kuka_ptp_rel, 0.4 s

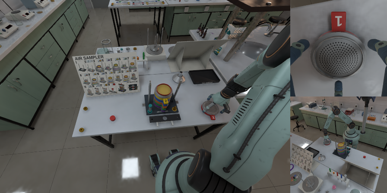R joints 47 30 115 12 30 -102, 283 -331 37, 1 0 -100, 71 70 0, 119, tips 0 -68 147, 59 34 147, -59 34 147. Torso joints 271. Base. Head -12 56. Camera 43 195 679, 55 -12 -83, -21 -98 0

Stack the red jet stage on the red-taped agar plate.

PTP_REL {A1 -0.14, A2 1.33, A3 -0.16, A4 0.46, A5 -1.15, A6 -0.39}
GRIP(95.3)
SET_thumb({thumb_x 0.0, thumb_y 13.0, thumb_z 0.5})
SET_index({index_x -18.5, index_y -10.0, index_z -0.1})
SET_middle({middle_x 18.2, middle_y -9.8, middle_z -0.2})
